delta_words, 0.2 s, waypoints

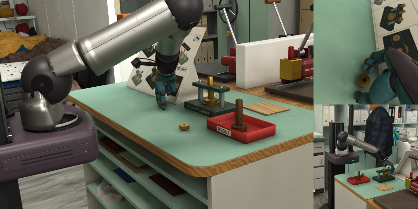R -5 367 1330, 0 100 0, -11 0 99, 46, tips 15 16 124, 23 77 125, 7 77 125, -10 40 66, -22 39 59. Camera 382, -2 27 96, 100 7 0

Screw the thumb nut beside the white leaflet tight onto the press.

R right 0 close 10t500505500i500495500m500496500r500500500l500500500
